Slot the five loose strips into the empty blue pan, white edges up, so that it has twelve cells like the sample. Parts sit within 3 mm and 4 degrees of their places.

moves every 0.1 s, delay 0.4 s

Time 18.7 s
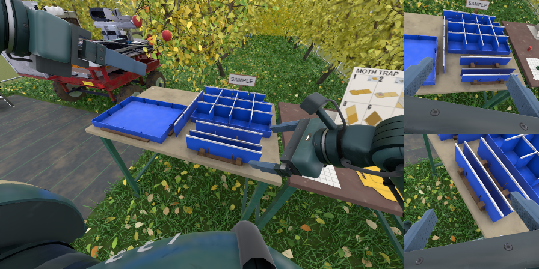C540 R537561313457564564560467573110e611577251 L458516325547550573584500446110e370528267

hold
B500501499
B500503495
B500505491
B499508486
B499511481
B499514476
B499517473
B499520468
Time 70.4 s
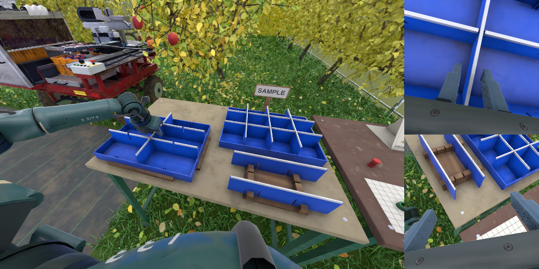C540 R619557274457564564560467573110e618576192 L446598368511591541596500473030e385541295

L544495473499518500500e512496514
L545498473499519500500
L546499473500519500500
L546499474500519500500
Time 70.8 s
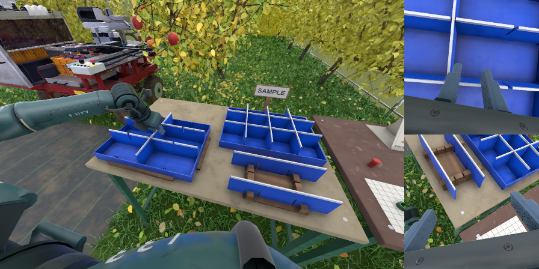C540 R619557274457564564560467573110e618576192 L458589358518590539591500457030e385539296

L546500474499519500500
L545500475499519499500
L545500474500519499500e527498520
L545499474500518500500
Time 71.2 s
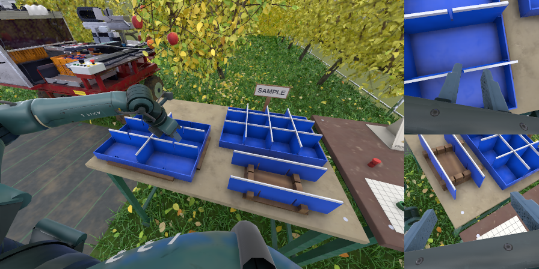C540 R619557274457564564560467573110e618575192 L478588346527591532575501434030e392539303

L545499474500518500500
L544499474500519499500
L544500474500519499500
L545500474500519500500
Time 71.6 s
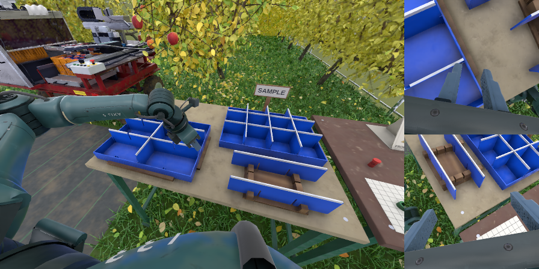C540 R619557274457564564560467573110e618575192 L497588335535591523553500415030e403538312

L545500474500519500500
L544499474500518500500e543500511
L544500474500518500500e543497509
L544500474500519499500
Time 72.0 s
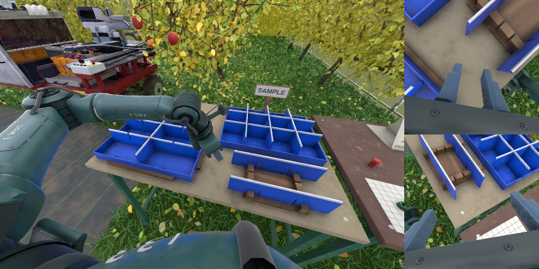C540 R619557274457564564560467573110e618575192 L517588324540591512527500404030e419539319

L543501474500519500500
L541500476500517500500
L536503478500515500500
L527506483500512499500
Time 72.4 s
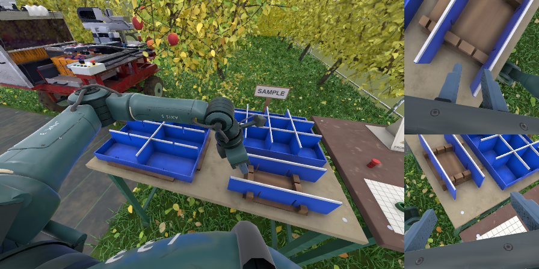C540 R619557274457564564560467573110e618576192 L536588312542591500500500400030e438540323

L519508488500508499500
L510505495500504500500
hold
L500500500
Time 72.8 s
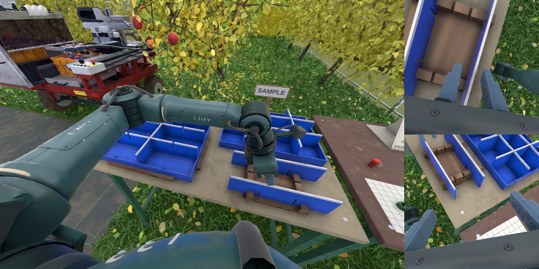C540 R619557274457564564560467573110e618575192 L552590303541591490477500403030e455541323

hold
hold
hold
L504509499
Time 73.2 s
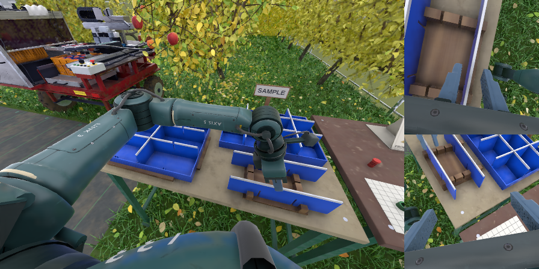C540 R619557274457564564560467573110e618575192 L554591302540591488473500404030e458542322

L508518497
L510523496
L510523496
L510522497500499499500
L508519498
